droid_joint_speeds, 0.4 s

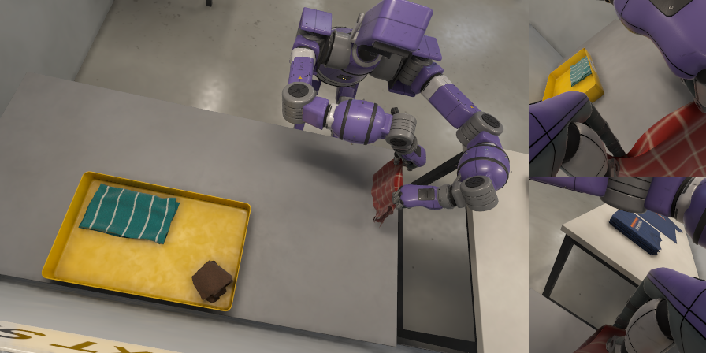R joints 137 8 -77 85 108 -69 -10, 451 165 1012, -1 -1 -100, 0 100 -1, 0, tips 14 40 123, 16 54 124, 7 45 63, -10 43 56. L joints 138 38 -82 64 125 -90 -58, 586 163 1014, 0 0 -100, 0 100 0, 0, tips 6 -45 120, 16 -55 124, 7 -45 62, -11 -43 56. Torso joints 288. Base. Camera 944 -300 1882, -37 5 -93, -17 98 12

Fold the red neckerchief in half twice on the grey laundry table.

[0.04, -0.09, -0.03, -0.10, 0.02, 0.02, -0.01, 1.00, 0.000, 0.000, 0.000, 0.000, 0.000, 0.000, 0.000, 0.000, 0.000, 0.000, 0.000, 0.000, 0.01, 0.04, 0.01, -0.04, 0.01, -0.06, -0.06, 1.00, 0.000, 0.000, 0.000, 0.000, 0.002, 0.000, 0.000, 0.000, 0.000, 0.000, 0.000, 0.000, -0.004, 0.000, 0.000, 0.000]
